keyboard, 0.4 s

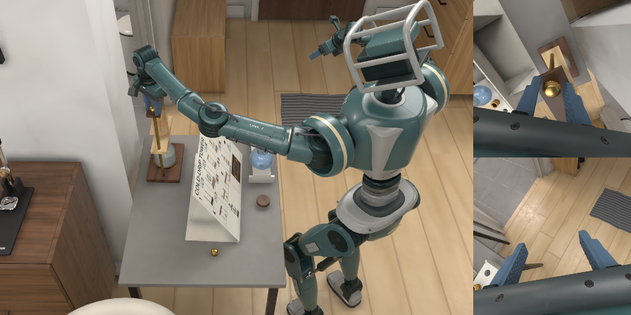R 353 1123 1597, -42 77 48, 76 0 66, 76. L -262 1079 1200, 0 100 0, -77 0 64, 34. Base. Camera 1450, 1 74 67, 100 -2 0

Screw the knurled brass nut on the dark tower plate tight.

L> x34
